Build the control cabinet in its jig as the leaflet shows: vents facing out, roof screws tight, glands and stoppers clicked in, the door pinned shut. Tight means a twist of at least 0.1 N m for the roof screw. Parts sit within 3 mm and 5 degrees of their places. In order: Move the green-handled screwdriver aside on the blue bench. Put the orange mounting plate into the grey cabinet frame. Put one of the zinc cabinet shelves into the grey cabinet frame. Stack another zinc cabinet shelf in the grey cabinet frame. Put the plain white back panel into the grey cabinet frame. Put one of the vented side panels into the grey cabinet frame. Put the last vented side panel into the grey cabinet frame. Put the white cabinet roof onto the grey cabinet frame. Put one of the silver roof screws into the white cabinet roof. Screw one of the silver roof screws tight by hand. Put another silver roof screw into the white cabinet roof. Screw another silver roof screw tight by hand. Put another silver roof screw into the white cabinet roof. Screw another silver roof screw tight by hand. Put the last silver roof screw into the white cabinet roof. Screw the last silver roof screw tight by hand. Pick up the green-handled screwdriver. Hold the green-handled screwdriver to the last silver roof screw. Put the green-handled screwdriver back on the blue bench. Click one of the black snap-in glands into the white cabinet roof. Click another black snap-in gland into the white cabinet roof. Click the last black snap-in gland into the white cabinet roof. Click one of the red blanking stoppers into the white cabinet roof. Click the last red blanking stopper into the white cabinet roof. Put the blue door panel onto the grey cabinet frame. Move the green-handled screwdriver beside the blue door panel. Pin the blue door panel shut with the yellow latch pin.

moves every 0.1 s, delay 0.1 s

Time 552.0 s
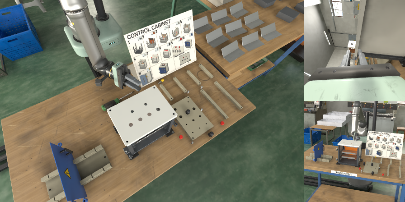C561 R495629340583500444487597480024e431543398

R542486524495496524500
R541486527495496525500
R539487529495495527497
R537489529495494528500
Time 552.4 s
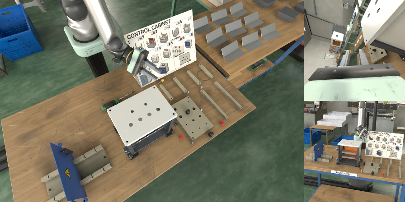C561 R513623351581527449453583471025e431532418

R532494526496494526500
R528499521497493524500
R528503517497492524500
R530508514498491525500
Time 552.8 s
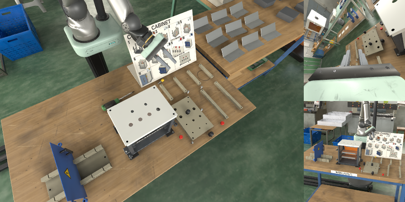C561 R525621360573551454432562461025e431529427

R533515511499489527500
R533521506499488527505
R533528502500486527500
R532534501501485526497
